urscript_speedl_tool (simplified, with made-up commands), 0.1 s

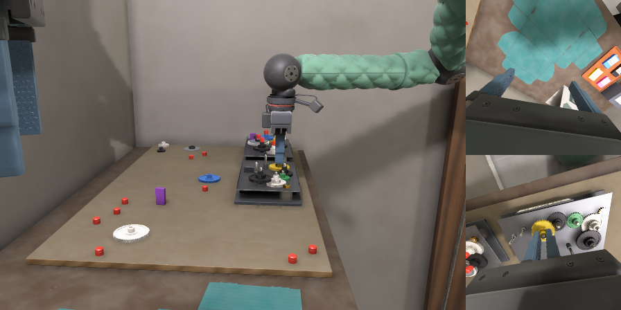R 116 271 974, 0 100 0, -8 0 -100, 12. L -149 59 275, 0 100 0, 34 0 -94, 110. Base. Camera 1153, 0 26 97, 100 0 0

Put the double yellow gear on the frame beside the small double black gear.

right: speedl(in_tool([0.000, 0.000, 0.000, 0.00, 0.00, 0.00]), a=5)
right: rq_move(193)
left: speedl(in_tool([0.000, 0.000, 0.000, 0.00, 0.00, 0.00]), a=5)
left: rq_move(0)
set_base([0.000, 0.000, 0.00])
